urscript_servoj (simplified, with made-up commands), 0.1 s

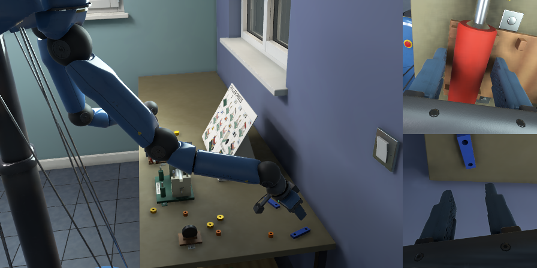R joints 33 32 48 25 -53 -46, 651 -497 107, 57 3 -82, -5 100 0, 39. L joints 10 4 82 0 -86 -119, 450 281 28, 0 0 -100, 95 -32 0, 57. Torso joints 786. Base. Camera -76 -1279 868, 41 81 -42, 89 -46 -3
right: servoj([0.5759, 0.5527, 0.8448, 0.4350, -0.9279, -0.8038])
right: rq_move(150)
left: servoj([0.1748, 0.0653, 1.4341, 0.0014, -1.4978, -2.0706])
left: rq_move(99)
set_torso([0.786])
set_base([0.000, 0.000, 0.0000])

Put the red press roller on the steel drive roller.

left: servoj([0.1744, 0.0635, 1.4353, 0.0014, -1.4975, -2.0790])
left: rq_move(170)
set_base([0.000, 0.000, -0.0003])
